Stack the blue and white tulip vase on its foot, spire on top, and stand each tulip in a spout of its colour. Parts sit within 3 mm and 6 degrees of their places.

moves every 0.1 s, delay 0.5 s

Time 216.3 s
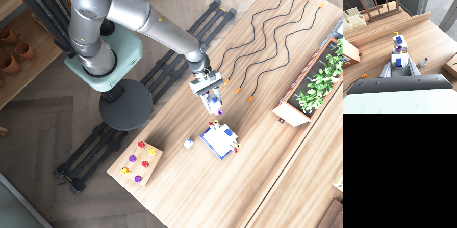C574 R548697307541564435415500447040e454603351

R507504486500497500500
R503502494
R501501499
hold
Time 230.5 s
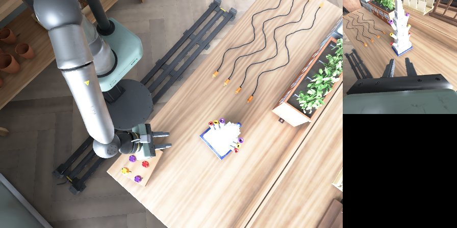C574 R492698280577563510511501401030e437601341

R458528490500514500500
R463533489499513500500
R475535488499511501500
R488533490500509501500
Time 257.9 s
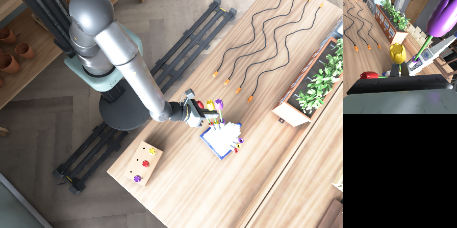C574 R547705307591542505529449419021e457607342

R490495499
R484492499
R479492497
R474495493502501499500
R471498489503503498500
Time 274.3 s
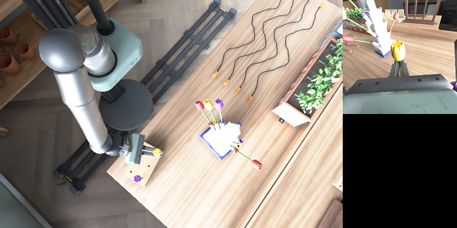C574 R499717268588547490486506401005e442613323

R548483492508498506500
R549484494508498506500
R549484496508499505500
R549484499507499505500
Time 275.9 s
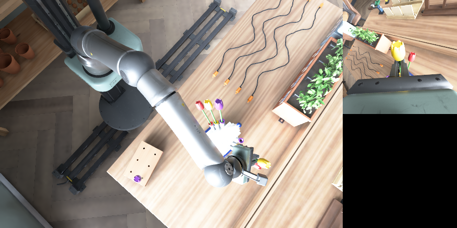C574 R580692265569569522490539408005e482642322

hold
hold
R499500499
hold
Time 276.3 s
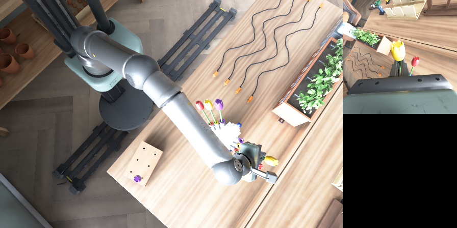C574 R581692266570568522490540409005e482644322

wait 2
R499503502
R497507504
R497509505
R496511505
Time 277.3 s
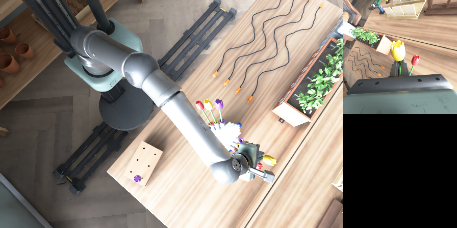C574 R580695267570568522490540409005e482642323

R496511506
R496509505
hold
hold
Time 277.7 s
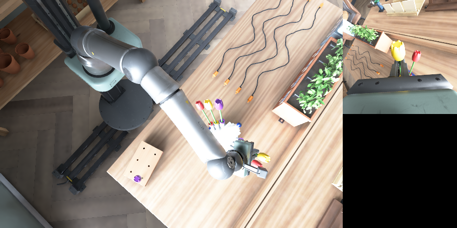C574 R578701270570568522490540409005e481638325

R500500500
hold
hold
hold
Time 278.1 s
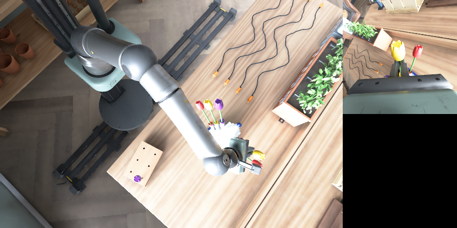C574 R576704272570568522490540409005e481637326

R500500500500499500519
hold
R500501500500500500500
R500500500
R498498499
R495495498
R490490497
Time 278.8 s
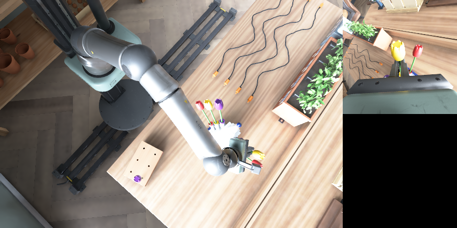C574 R576704272569568523491540409024e481637325

R485485495
R478486493
R470493492499501499500
R463500493498502499500
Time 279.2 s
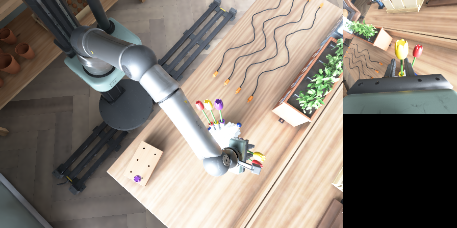C574 R576704271569568522490540409024e480636325

R456505494497502499500
R451508493496502499500
R450509495496503499500
R450510497497503499500
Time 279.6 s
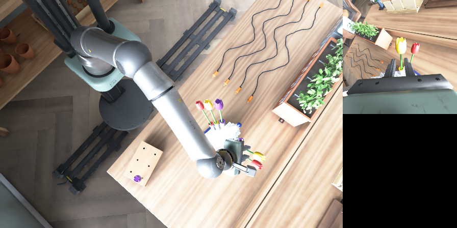C574 R566698268570568521490539408024e475630326

R450511498497503498500
R450511498496503498500e474485501
R450511500496503499500
R450511500496504499500
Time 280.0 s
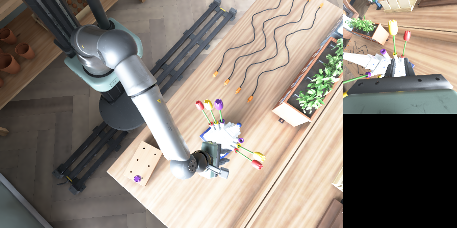C574 R547701266572568516488535407024e465620328

R450511500495504498500
R450510500495504498507
R450511500495505498500
R451511499495505498500
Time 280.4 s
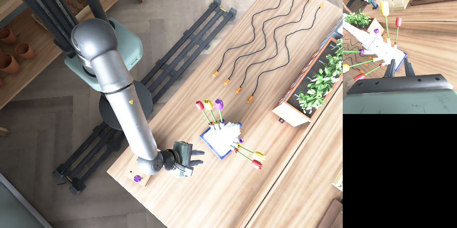C574 R522706266575566507483529406024e454613329

R451512498494506498500
R451512496493507498500
R452513494493508497500
R454515489492509497500
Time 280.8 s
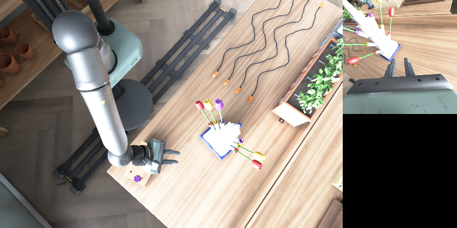C574 R502710266577564498478523405031e444609330

R457517483491510497500
R465517479491510497500
R475516478492509498500
R486513481494507498500
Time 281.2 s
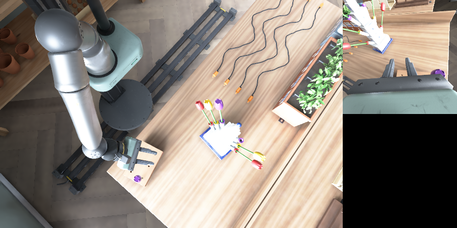C574 R477716264578560482468514406031e437608328

R494509486496505499500
R498505492497503499500
R500501497
R500500499500500500500
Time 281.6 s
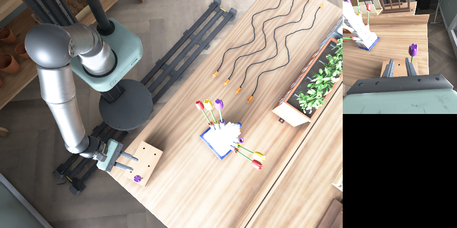C574 R463723257577553465456504410031e432613319

hold
hold
R503503499501501500500
R507506496
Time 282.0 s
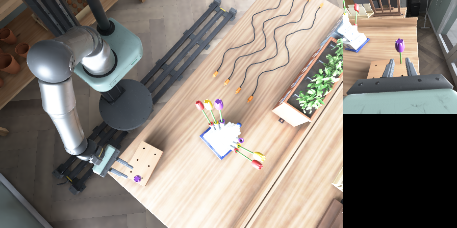C574 R460726252575549457450500413031e432617315

R514510493501501499500
R518513490501501499500
R518513490501501499500
R516510491
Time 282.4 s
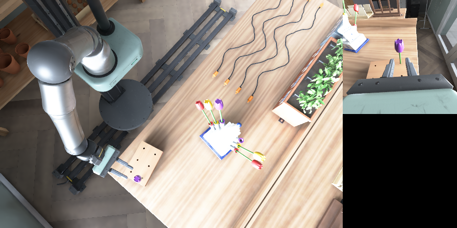C574 R460726252575550457450500413031e432617315

R512508494
R509505495
R506504497
R504503498
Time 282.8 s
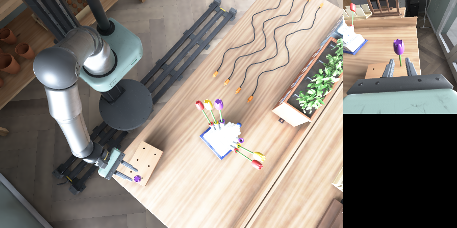C574 R467732248575549457449502414031e436621311

hold
hold
R500500500500500500469
hold
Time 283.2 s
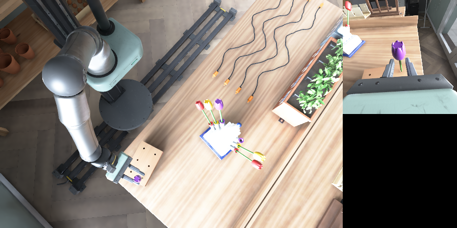C574 R471734245575549456449503414031e438624309

hold
hold
R500499500
R500494500
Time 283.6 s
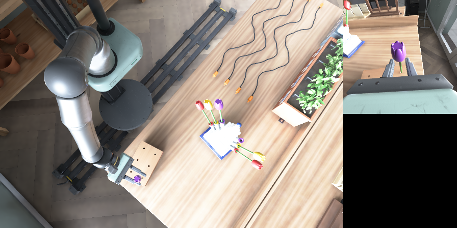C574 R472735245575549456449503414031e438624309

R500488500
R500479500
R500473500
R503475501501499500500
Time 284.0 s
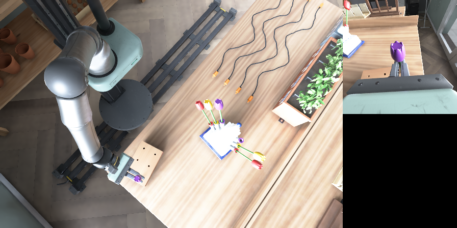C574 R472735245575549456449502414005e438624309

R509481501501497501500
R520483502502494501500
R531482504503492501500
R541480506504490501500
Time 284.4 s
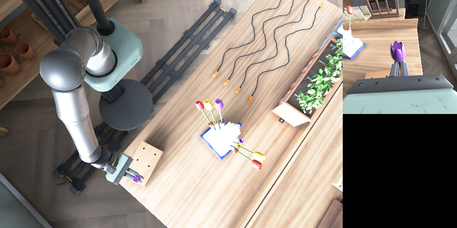C574 R472726245575549456449502414005e437618314

R546478507505488502500
R547476507505487502500
R547476507505488502500
R547476508505489501500
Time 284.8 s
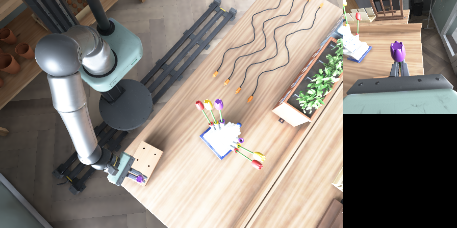C574 R483717246578552466457505410005e438614320

R547475509505489501500
R547475509504489502500
R547476510504489502500
R546476511504490501500
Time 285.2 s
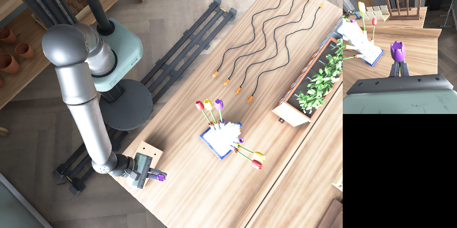C574 R504706249581557485475512404005e443612324

R546475512504491501500
R546475514504491502500
R546476515504492502500
R546478516503493501500
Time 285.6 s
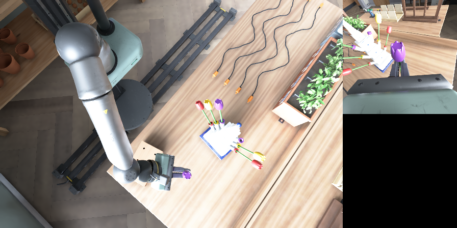C574 R523697253581559501489517402005e450614325

R546478518503493501500
R546479520503493501500
R545481520503494501500
R540484519503496501500
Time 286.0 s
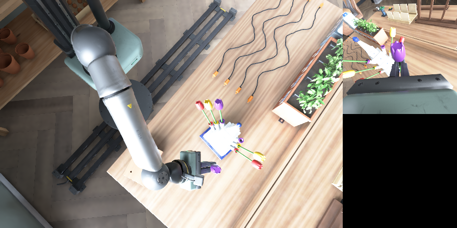C574 R543686259578561516502523403005e459619325

R534488517502497501500
R523492512501497500500
R514496508501498500500
hold
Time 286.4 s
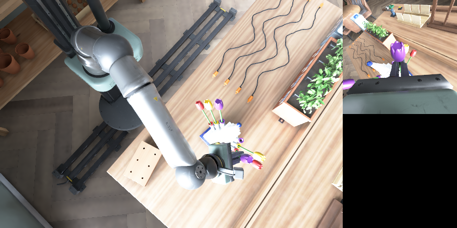C574 R566675268574562528512528405005e469626324

hold
R500500500
hold
hold
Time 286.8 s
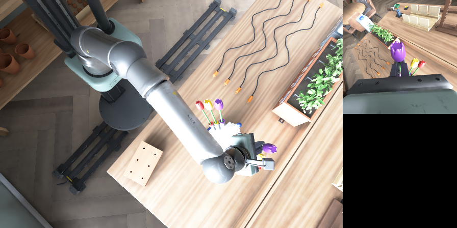C574 R575673273572562531515530406005e475632324

hold
R499504501
R498509503
R497512503499500501500
R497512503
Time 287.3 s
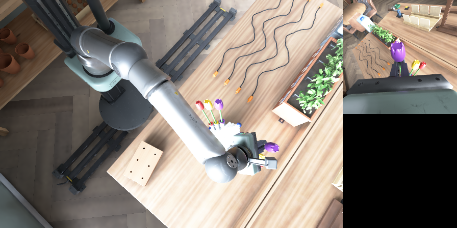C574 R576672273572562531515530406005e475632324

R497513504
R496515504
R496516504
R496516504
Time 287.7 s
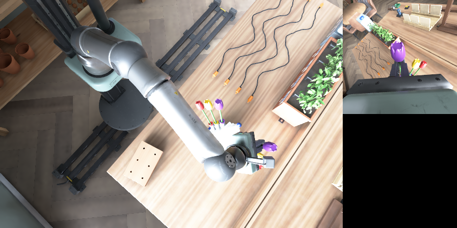C574 R575676274572562531515530406005e475631325

R497513503
R497510503
hold
hold
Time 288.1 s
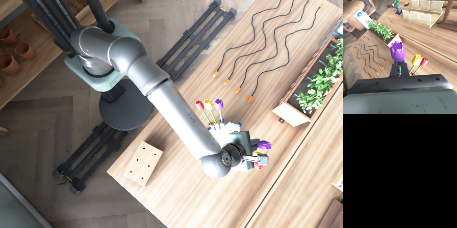C574 R573683276572563531515529406005e475629326

hold
R500501500
R500501500500500500519
hold
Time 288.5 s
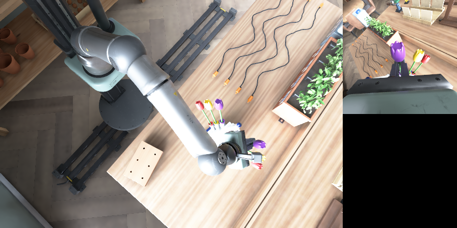C574 R572687277572563531515529406005e474628327

hold
hold
R499499499
R496496498
R491492496
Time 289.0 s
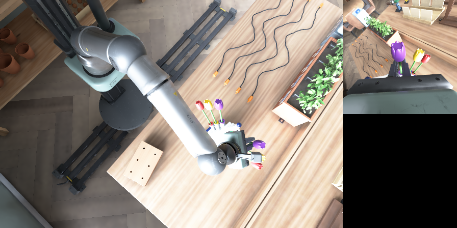C574 R572687277572563531515529406024e474629327

R485487493
R480481491
R476472490500499500500
R474465489
R475464489
